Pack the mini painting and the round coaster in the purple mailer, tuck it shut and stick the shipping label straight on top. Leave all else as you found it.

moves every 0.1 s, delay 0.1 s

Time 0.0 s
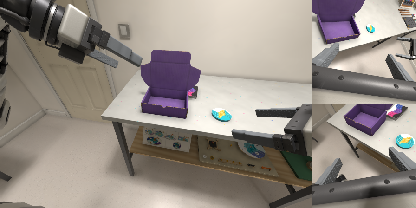C539 R559556300455560567582498557110e626556216 L484526321570561538565470430110e399548299 E519538

hold
R499499501499502500500
R498497502497504500500
R497493503495509499500
R496489505493514498500
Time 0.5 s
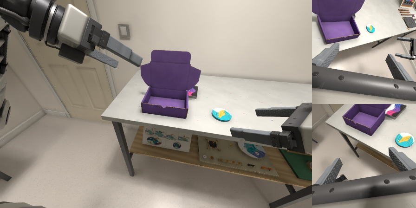C539 R558555301458562567585500553110e626557218 L484526321570561538565470430110e399548299 E519538

R494485506490518498500
R493483507487522497500
R492482507486524497500e480463564
R491481507486525497500e481450553
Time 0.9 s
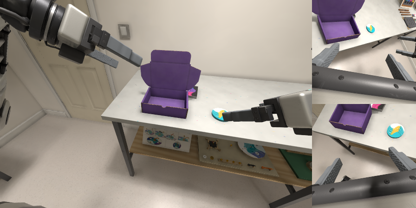C539 R556549303476572566595503531110e621552240 L484526321570561538565470430110e399548299 E519538

R492482505487523497500e483444538
R493484504489520498500e483448525
R495487503492515499500e486461515
R497491502495510499500e489474509
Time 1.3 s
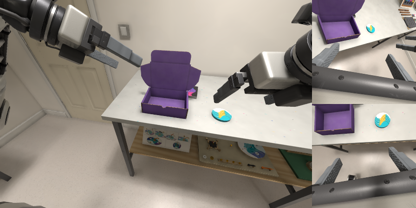C539 R552541306502585553600501494110e614530258 L484526321570561538565470430110e399547299 E519538

R499495501497505499500e494485504
R500498500499502500500
R500500500
hold
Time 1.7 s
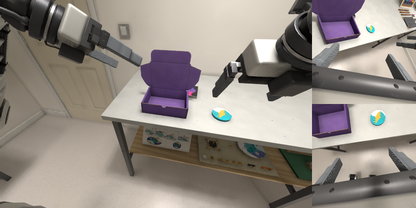C539 R552539306507587550599500487110e611523260 L484526321570561538565470430110e399547299 E519538

hold
B501500504
B502500514
B504500528
R499500501 L499500500 B506500542
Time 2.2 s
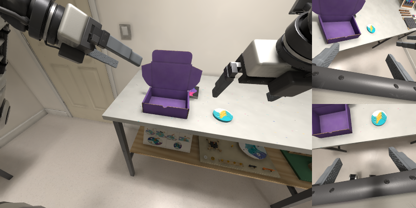C539 R552539306506586550599500487110e611523260 L484526321570561538565470430110e398547299 E519538

B509500553
R499500501 B510501562
B511501569
L498500500 B511501574
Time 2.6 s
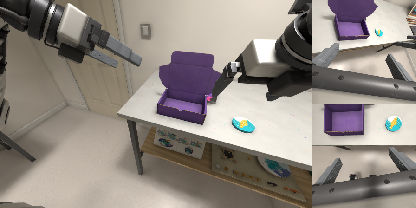C539 R552539306506586550599500487110e610523264 L484526321570561538565470430110e397547297 E519538

B512501575
B511501573
B511500568
B509500561
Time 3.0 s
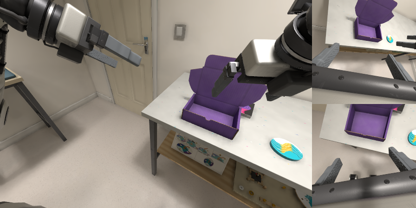C539 R552539306506586550599500487110e611523260 L483526321570561538565470430110e398547299 E519538

L501500500 B508500552
B506501541
L501500500 B504501527
B502500513
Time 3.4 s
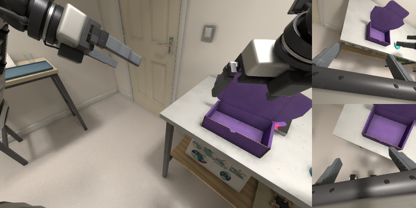C539 R552539306506586550599500487110e611523260 L484526321570561538565470430110e398547299 E519538

R501500499 B506500499
B517499485
B532499472
R502501502 L503501503 B546499462
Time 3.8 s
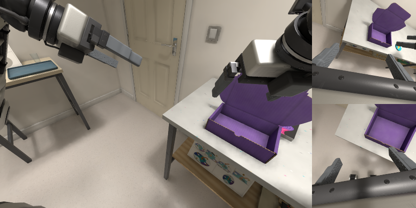C538 R552539306507586550599500487110e611523261 L484526321570560539565470430110e399548300 E519538

R502501501 B555498455
B559497451
B557497452
B551498457
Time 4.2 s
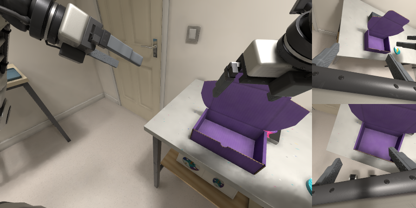C539 R552539306506586550599500487110e611523260 L484526321570561538565470430110e399547299 E519538

B540499466
B526499477
B511500490
R499499498 L498499497
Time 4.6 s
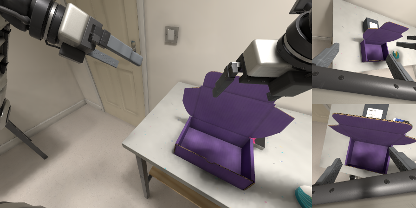C539 R552539306506587550599500487110e611523259 L484526321570561538565470430110e399547299 E519538

R498499499
hold
hold
hold
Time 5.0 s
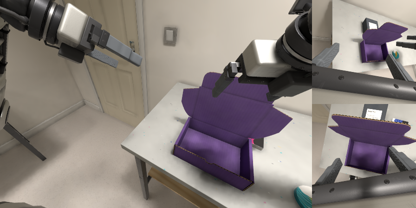C539 R552539306506586550599500487110e611523260 L484526321570561538565470430110e399547299 E519538

hold
hold
R500505500e500505500 L500505500e500505500
R500512500e500512500 L500512500e500512500
R500518500e500518500 L500518500e500518500
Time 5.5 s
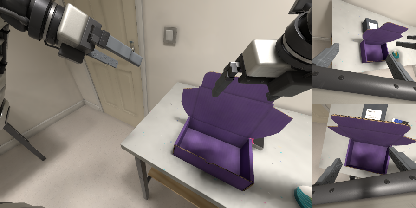C539 R552539306506586550599500487110e611523260 L484526321570561538565470430110e399548299 E519538

R500518500e500518500 L500518500e500518501
R500513500e500513500 L500512500e500513501
hold
L500500500
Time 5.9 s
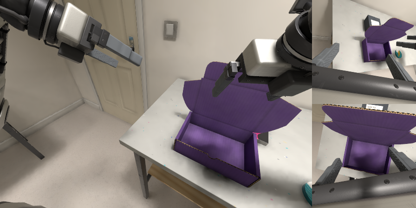C539 R552539306506586550599500487110e611522260 L484526321570561538565470430110e399547299 E519538

hold
hold
hold
E494499
E473497
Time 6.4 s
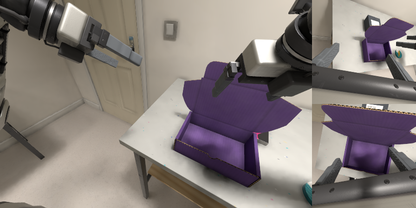C539 R552539306506586550599500487110e611523260 L484526321570561538565470430110e399547299 E519538

E442495
E413492
E400491
E409491
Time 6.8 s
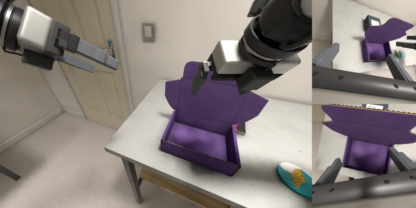C538 R535540314497586550600500507110e602523280 L466526316561561551577470444110e387548278 E508537

E437494
hold
hold
hold
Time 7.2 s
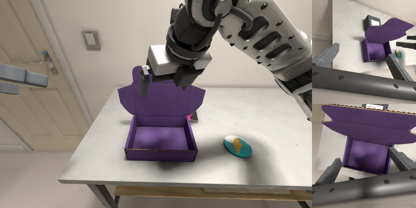C536 R507540320481586547593500537110e581524308 L441527301543561567590470470110e377548240 E490536

hold
hold
hold
R506503501500499500500e510498496
R513506502500497500493e523497491
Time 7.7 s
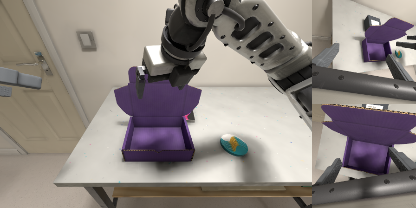C536 R505540320480586546592500539110e579524310 L439527299541561568591470472110e376548237 E489536

R522511503500494500500e538499484
R530516504500492500492e546507478
R539521505500490500500e552517470
R545524505500489500492e555522461
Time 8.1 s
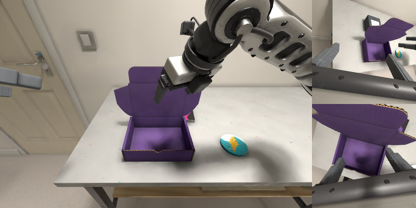C536 R516546322476586544588500548095e593524304 L439527299541561568591470472110e376548236 E489536

R547524506500488500500
R547524506500488500493
R548525506499488500500
R548525506500488499492
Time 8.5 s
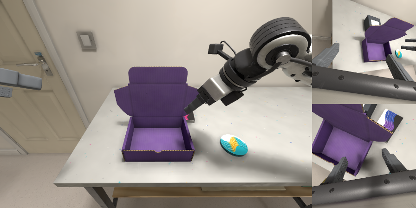C536 R536557324468586539578500563080e616533284 L439527299541561568591470472110e376549236 E489536

R545524508500488499500
R540522512500487500492
R532520521500487500500
R523517531500488500491
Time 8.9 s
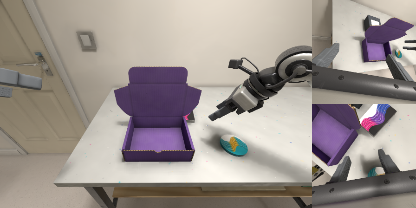C536 R555567329461586532565500576064e627534263 L439527299541561568591470472110e376549236 E489536

R511515541500488499500
R503512547500488499491
R496511547500488499500
R489510545501488500500e475509543
